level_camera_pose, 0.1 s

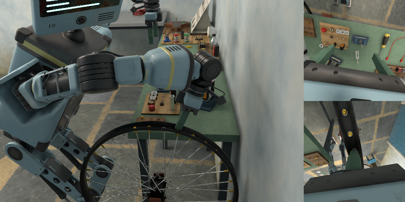R 62 493 751, -37 92 -7, -7 -11 -99, 0. L -11 362 1308, 0 100 0, 19 0 98, 110. Base. Camera 1462, -2 47 88, 100 5 0
R515623438463592493493489401000 L497590577500600500519500598110 B500500500

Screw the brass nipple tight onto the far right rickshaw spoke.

R515624437462592492447471420000
